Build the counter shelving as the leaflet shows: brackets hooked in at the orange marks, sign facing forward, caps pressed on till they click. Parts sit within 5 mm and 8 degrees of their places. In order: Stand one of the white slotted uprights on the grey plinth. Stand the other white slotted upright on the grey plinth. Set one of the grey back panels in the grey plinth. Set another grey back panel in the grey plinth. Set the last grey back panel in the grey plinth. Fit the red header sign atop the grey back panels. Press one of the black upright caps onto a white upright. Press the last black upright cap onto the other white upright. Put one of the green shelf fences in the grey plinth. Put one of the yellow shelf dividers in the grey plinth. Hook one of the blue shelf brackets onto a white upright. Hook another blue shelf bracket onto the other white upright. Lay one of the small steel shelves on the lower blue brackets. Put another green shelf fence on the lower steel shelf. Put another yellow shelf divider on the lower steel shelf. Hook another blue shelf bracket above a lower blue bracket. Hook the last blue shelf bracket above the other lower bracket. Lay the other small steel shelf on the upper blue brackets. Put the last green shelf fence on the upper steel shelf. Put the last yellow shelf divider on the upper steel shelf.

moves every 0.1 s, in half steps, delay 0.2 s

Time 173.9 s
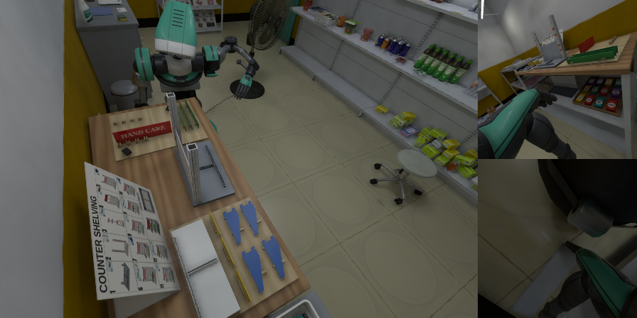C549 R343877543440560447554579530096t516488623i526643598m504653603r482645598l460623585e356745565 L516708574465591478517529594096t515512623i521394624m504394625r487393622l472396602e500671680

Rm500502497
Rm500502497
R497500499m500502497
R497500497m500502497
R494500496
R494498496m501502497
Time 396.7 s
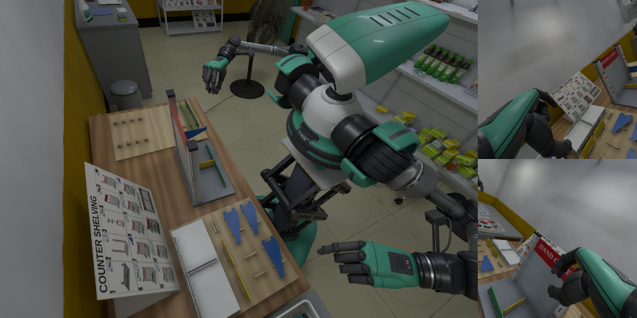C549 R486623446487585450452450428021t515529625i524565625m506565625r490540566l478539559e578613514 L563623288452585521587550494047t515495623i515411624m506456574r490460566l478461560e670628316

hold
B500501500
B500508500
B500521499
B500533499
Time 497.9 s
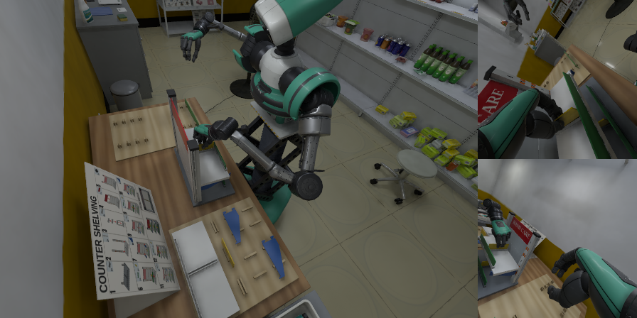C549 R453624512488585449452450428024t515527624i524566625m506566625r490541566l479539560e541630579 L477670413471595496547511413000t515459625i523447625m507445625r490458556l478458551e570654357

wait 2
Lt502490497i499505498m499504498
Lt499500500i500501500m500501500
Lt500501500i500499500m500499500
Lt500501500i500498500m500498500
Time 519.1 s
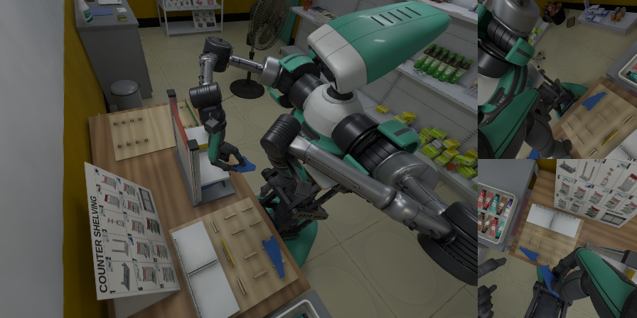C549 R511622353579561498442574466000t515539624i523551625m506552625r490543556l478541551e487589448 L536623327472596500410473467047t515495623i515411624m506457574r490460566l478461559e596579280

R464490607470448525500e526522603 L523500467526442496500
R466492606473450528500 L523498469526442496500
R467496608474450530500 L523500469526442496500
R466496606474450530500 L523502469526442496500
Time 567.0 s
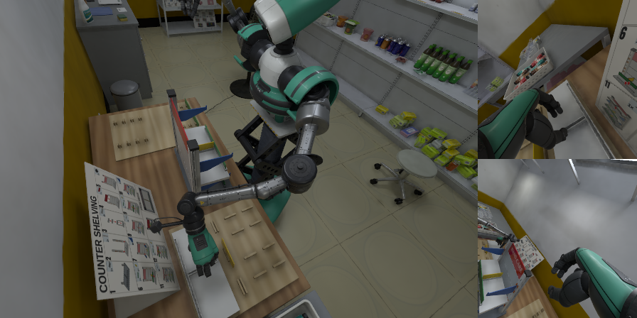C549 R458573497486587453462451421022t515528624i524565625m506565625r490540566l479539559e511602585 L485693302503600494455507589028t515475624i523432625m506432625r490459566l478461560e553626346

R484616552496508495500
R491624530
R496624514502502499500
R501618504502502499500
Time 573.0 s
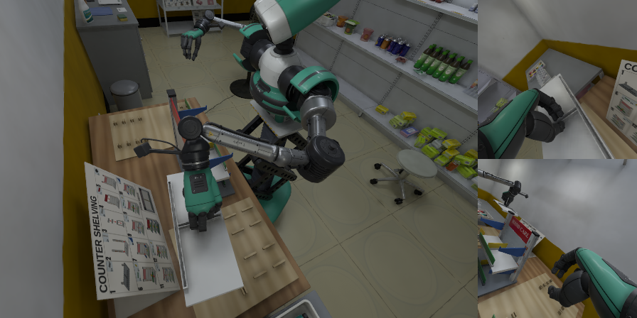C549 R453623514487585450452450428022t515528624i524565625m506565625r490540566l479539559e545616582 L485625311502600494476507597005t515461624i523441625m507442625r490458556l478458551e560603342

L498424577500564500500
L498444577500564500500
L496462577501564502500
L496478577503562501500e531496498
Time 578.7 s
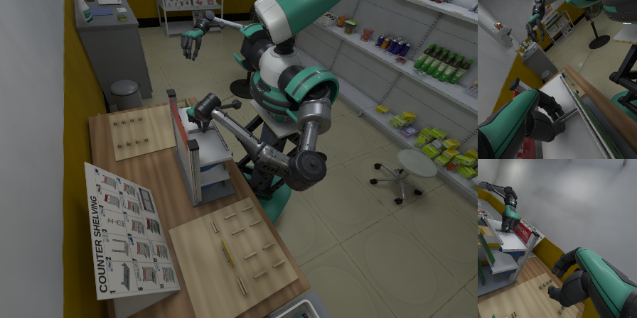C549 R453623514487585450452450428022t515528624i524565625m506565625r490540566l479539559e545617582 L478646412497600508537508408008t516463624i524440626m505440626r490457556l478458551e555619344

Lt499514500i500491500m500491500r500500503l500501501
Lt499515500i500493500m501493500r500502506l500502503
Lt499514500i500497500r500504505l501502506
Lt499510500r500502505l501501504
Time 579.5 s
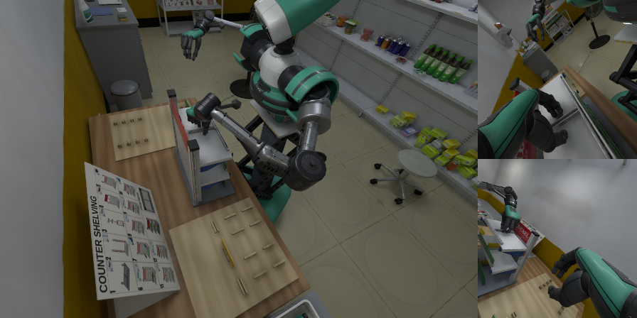C549 R453623514487585450452450428022t515528624i524565625m506565625r490540566l479539559e545617582 L477645412497600508537508408032t515478624i524432626m506431626r490459564l479460556e555619344

Lt500501501r500501501l500500502
hold
Rt500499500i500501500m500501500 L499500498t500500501
R489514506501502497500 L500484500t500500501l501501501
R475532515503506495500 L502464499t500499501
R458554527504510492500 L509442491503494501500t500498500
R446568535507514489500 L520428478505488503500t500497500
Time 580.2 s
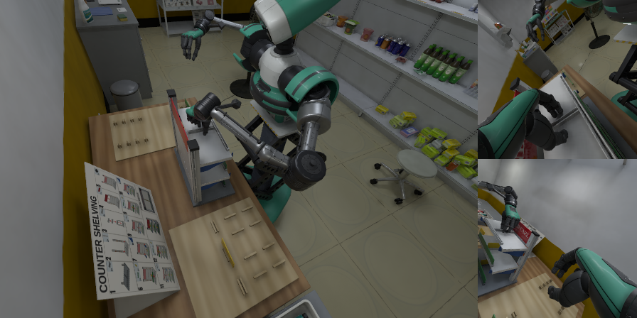C549 R453624515487586450451451428024t515527624i524566625m506566625r490540566l479539559e545617582 L477645412497600507537508408032t515478625i524432626m506431626r490460566l478460559e555619344

R439578539509516489500 L541424459508478506500e574466482
R439580537509516489500 L559428442511470509500
R442584536508518487500 L574446425516462511500
R448588532510518486500 L580468418518456511500
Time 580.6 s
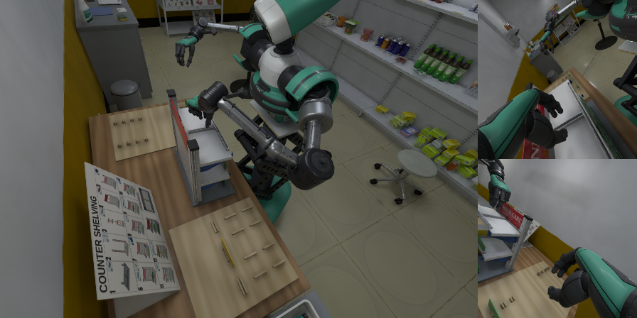C549 R442637521489588454442457431024t515527624i524566625m506566625r490540566l479539559e539614584 L481631408494599510545512411029t515475625i524432626m506431626r490460566l479461560e561614342

R465594520510522486500 L583486415518454511500
R485598505511524484500 L583494415518456511500e694422576
R514596485513524483500 L583500415518456511500e678428603
R537588466513524483500 L585502413518454511500e651454618
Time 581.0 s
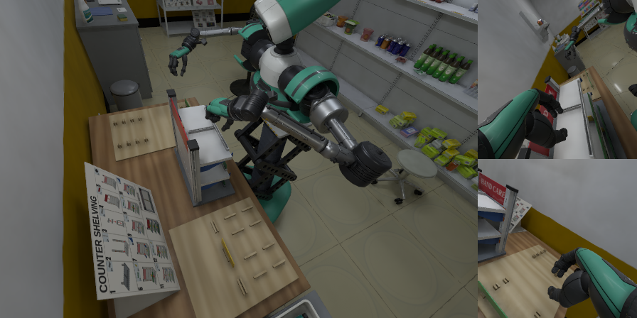C549 R432655527493591460430467437024t515527624i524566625m506566625r490540566l479539559e530611586 L496623392482597518567526430028t515475625i524432626m506431626r490460566l479461560e597604344

R553576457511524484500 L582502416518454511500
R557564456510520486500 L578502419518458511500e590514605
R552556460509516489500e453428492 L569502429516462509500e567538587
R541552465506512492500e456460494 L556502441513470506500e546550567
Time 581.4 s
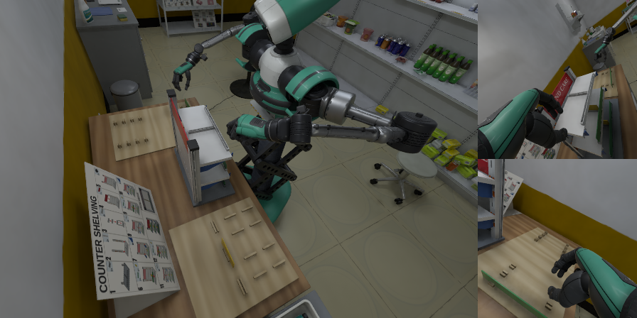C549 R437673522499595468417481448024t515527624i524566625m506566625r490540566l479539559e527602586 L512623375467592522582539458028t515475625i524432626m506431626r490460566l479461560e629594367

R533552472502508493500e479512501 L547502453510474505500e530548553
R523550480503506495500e502550506 L541502459509478503500e523548543
R513546489503504497500e502552506 L537500465508480504500e516544537
R505542496e494538502 L530502471505484503500e509536527
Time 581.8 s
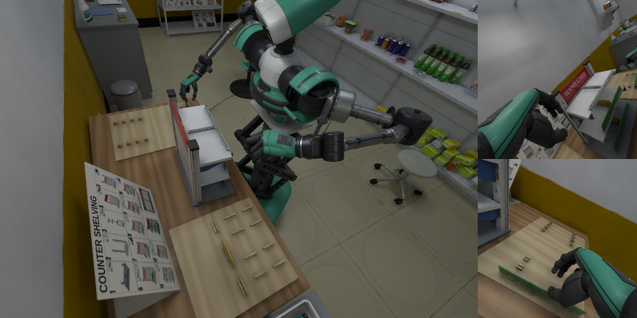C549 R447685515502596471411489455024t515527624i524566625m506566625r490540566l479539559e520595585 L524623363456587522586548482028t515475625i524432626m506431626r490460566l479461560e640603382

R502526499e494518500 L517500482e504520513
L506500494502498499500
hold
hold
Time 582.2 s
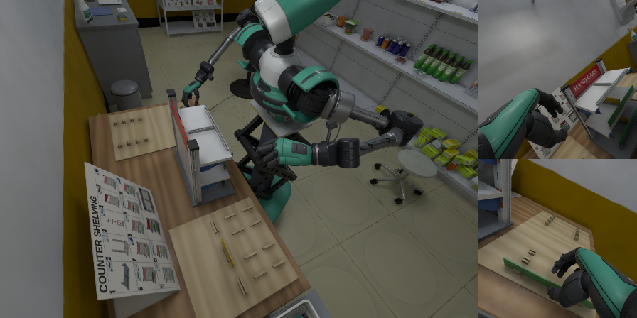C549 R448693513503596472410491457024t515527624i524566625m506566625r490540566l479539559e519603586 L530623357452585520586550494028t515475625i524432626m506431626r490460566l479461560e642610388

R494512500498502501500
R489524499496502501500
R491532499 L498500501
R497530499
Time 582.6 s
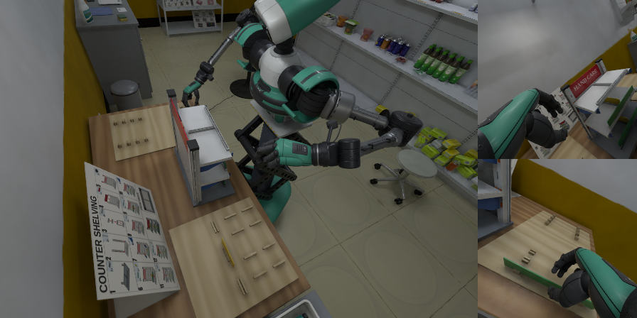C549 R448694513503596472410490457024t515527624i524566625m506566625r490540566l479539559e519604586 L530623357452585521586550494028t515475625i524432626m506431626r490460566l479461560e642610388

R500526500
R500522500
R500514500
hold
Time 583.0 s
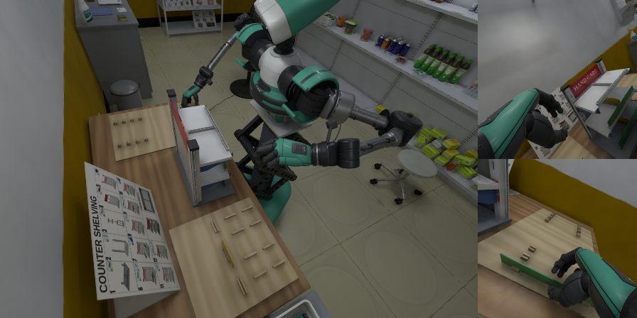C549 R446700513503596471410489458024t515527624i524566625m506566625r490540566l479539559e517608586 L530623357452585521586550494028t515475625i524432626m506431626r490460566l479461560e642610388

hold
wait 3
Rt500506500i500495500m500496500
hold
Ri500495500m500495500
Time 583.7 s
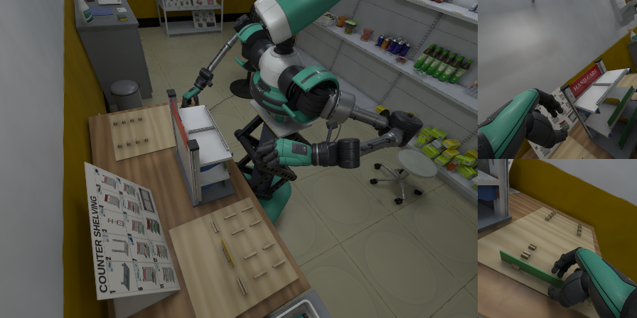C549 R446702513502596471410489458024t515527624i524566625m506566625r490540566l479539559e517610585 L530623357452585521586550494028t515475625i524432626m506431626r490460566l479461560e642610388

Rt500505500i500495500m500495500
Rt500505500i500495500m501495500
Rt500505500i500494500m501495500
Rt500505500i500494500m500495500
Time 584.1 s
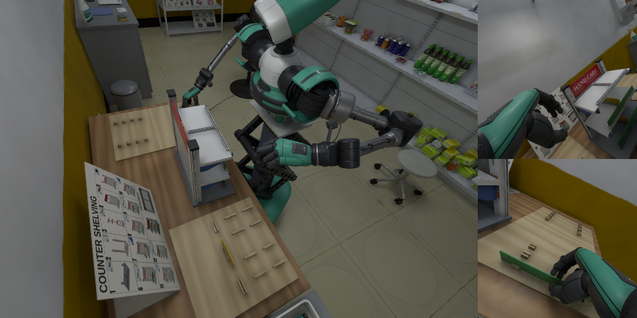C549 R446702513502596471410489458012t515533624i524560626m506560625r490540566l479539559e517610586 L530623357452585521586550494028t515475625i524432626m506431626r490460566l479461560e642610388

Rt500505500i500494500m500495500
Rt500505500m500495500
Rt501505498i499497498m500498499
Rt501512495i498494497m499496497r500500498l500500498
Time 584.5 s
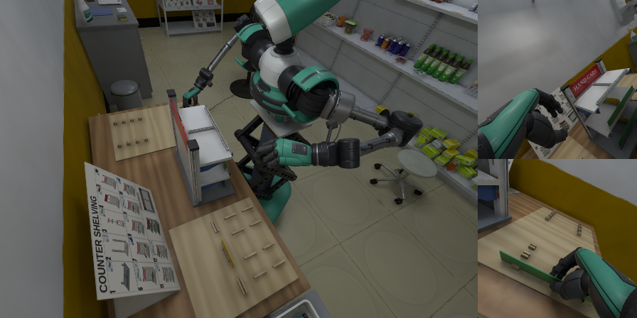C549 R446702513502596471410489458001t515538625i524554626m506554626r490540566l479539559e517610586 L530623357452585521586550494028t515475625i524432626m506431626r490460566l479461560e642610388

Rt502518492i497491496m499493495r500500497l501500497
Rr500500497
Rt502518493i498490496m499492496r500500497l501501497
Rt502517493r500500497
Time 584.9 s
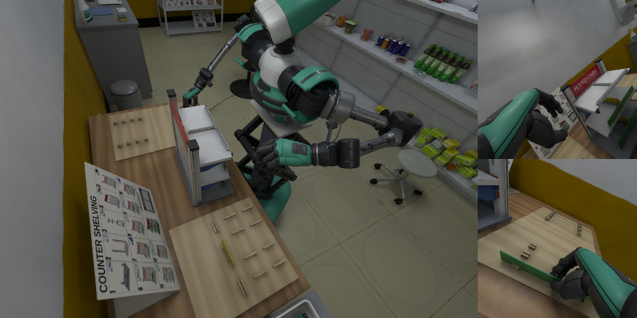C549 R446702513502596471410489458000t515540624i524554626m506554625r490540564l479539557e517610585 L530623357452585521586550494028t515475625i524432626m506431626r490460566l479461560e642610388

Rr500500497l500500498
Ri497490496r500500497l500500498
R500488500
R500468500
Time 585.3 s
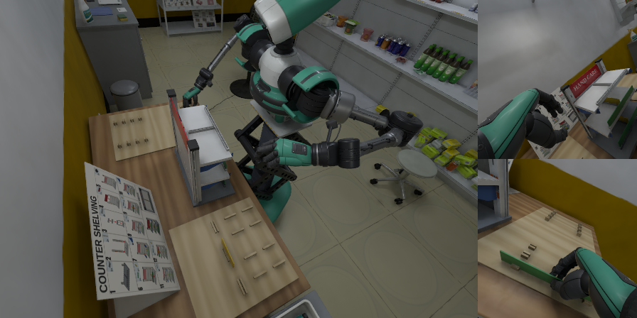C549 R446702513502596471410489458000t515540624i524553626m506553625r490540560l479540554e517610586 L530623357452585521586550494028t515475625i524432626m506431626r490460566l479461560e642610388

R500452500r500501498l500501498
R500452500
R500464500
R498482501r499501499l500501499
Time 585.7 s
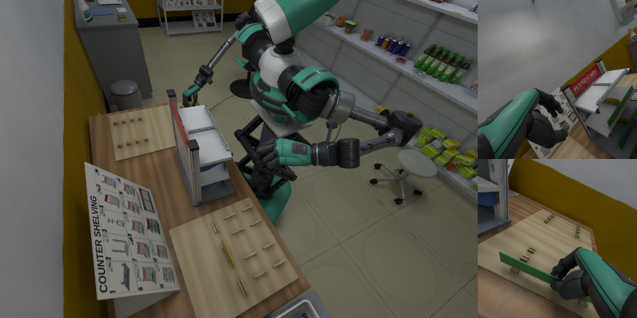C549 R447696513502596471410489458000t514540624i523553626m506554625r490540558l479540552e518606586 L530623357452585521586550494028t515475625i524432626m506431626r490460566l479461560e642610388

hold
hold
Rr500502499
B500496500
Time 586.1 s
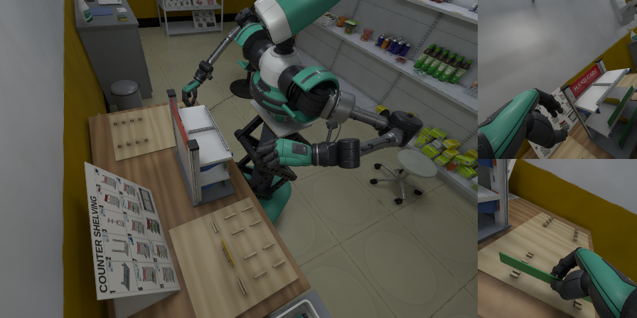C549 R446692513502596471410489458000t514540624i523553626m506554625r490541556l478542551e518602586 L530623357452585521586550494028t515475625i524432626m506431626r490460566l479461560e642610388

B500486500
B500473500
B501463499
B501457499
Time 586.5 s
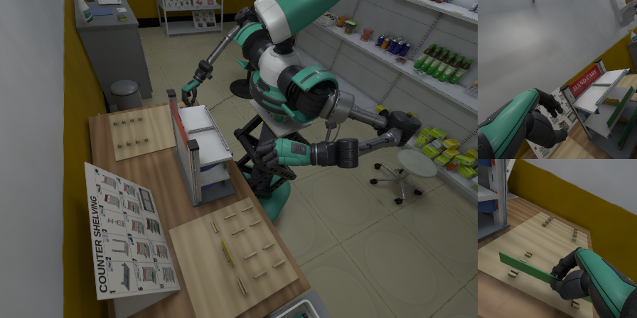C549 R445691515502596471410489457000t514540624i523553626m506554625r490543556l478542551e517602588 L529624358452585521586550495028t515475625i524432626m506431626r490460566l479461560e641610390

B501458499
B500466500
B500479500
hold
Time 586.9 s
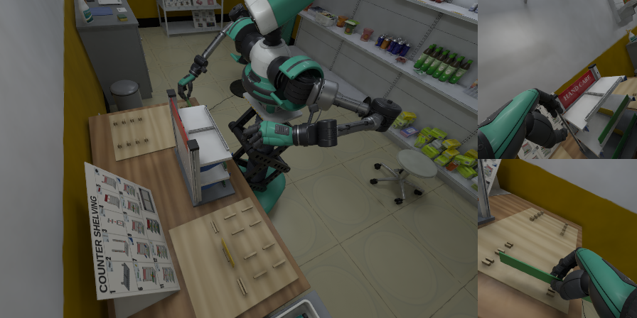C549 R437692532503596471410489458000t514540624i523553626m506554625r490543556l478542551e510602602 L520623376452585521586550494028t515475625i524432626m506431626r490460566l479461560e634610404

hold
hold
hold
hold
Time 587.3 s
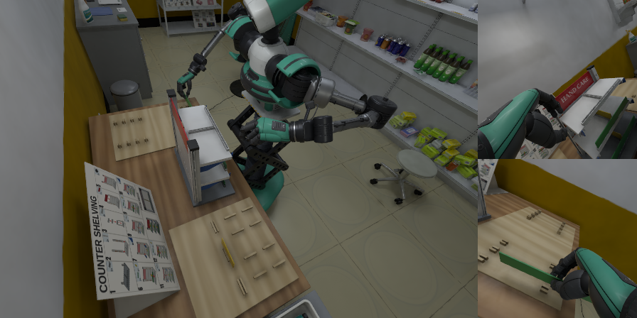C549 R436692534502596471410489458000t514540624i523553626m506554625r490543556l478542551e508602607 L519623377452585521586550494028t515475625i524432626m506431626r490460566l479461560e631610408

hold
hold
hold
hold
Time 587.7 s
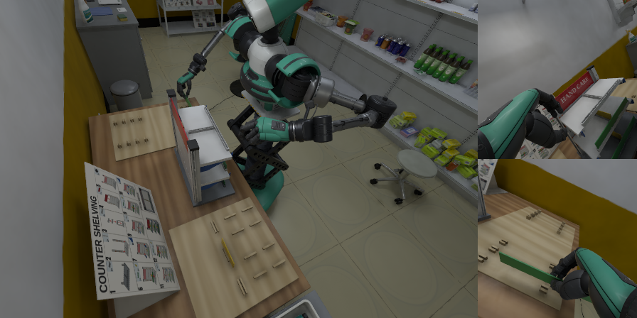C549 R436692535502596471410489458000t514540624i523553626m506554625r490543556l478542551e508602607 L519623378452585521586550494028t515475625i524432626m506431626r490460566l479461560e631610408

hold
R484496482
R466490461
R447484436
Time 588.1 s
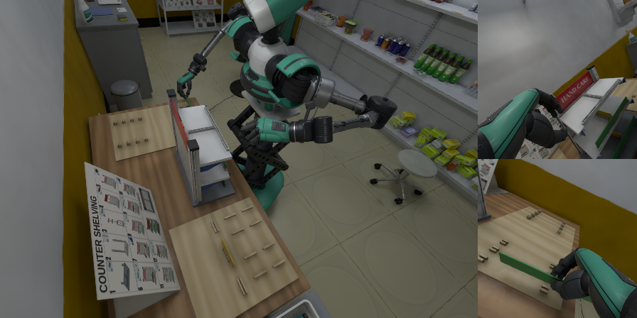C549 R436692534502596471410489458000t514540624i523553626m506553625r490543556l478542551e508602607 L519623378452585521586550494028t515475625i524432626m506431626r490460566l479461560e631610408

R434482423
R427480415
R425478413
R424470411
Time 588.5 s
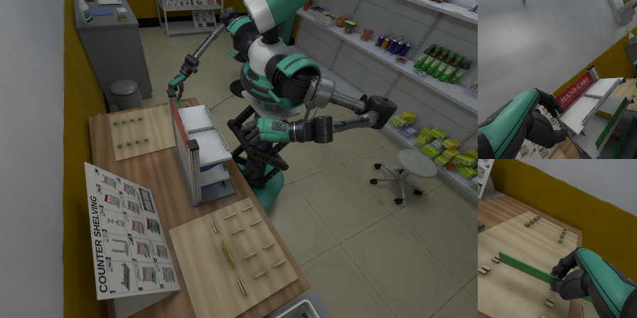C549 R424689521503596471410490458000t514540624i523553626m506554625r490543556l478542551e496608605 L519623378452585521586550494028t515475625i524432626m506431626r490460566l479461560e631610408

R423460410
R427440415
R437420424
R452398444
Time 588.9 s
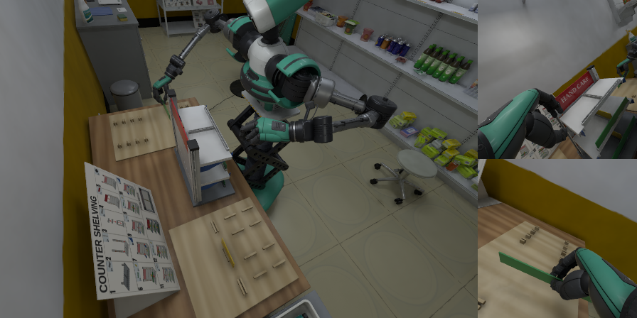C549 R409682503503595470410490458000t514540624i523553626m506554625r490543556l478542551e475609596 L519623378452585521586550494028t515475625i524432626m506431626r490460566l479461560e631610408

R468382462e480474485
R484372482t501517494e494472496
R495368491
R504370492
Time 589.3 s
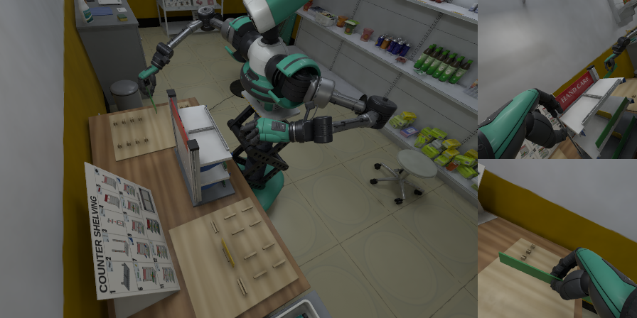C549 R400661492503595470410489458000t514540624i523553626m506554625r490543556l478542551e466605589 L519623378452585521586550494028t515475625i524432626m506431626r490460566l479461560e631610408

R513370487
R526374477
R539380466
R551388456499502498500
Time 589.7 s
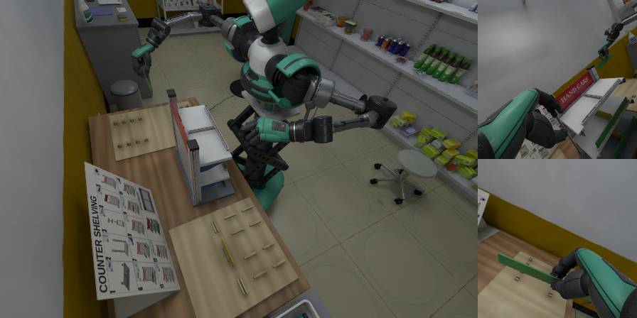C549 R402635491502596470410489458000t514540624i523553625m506554625r490543556l478542551e466600589 L519623378452585521586550494028t515475625i524432626m506431626r490460566l479461560e631610408

R560396446e479452469
R570410439
R580426431
R590456423
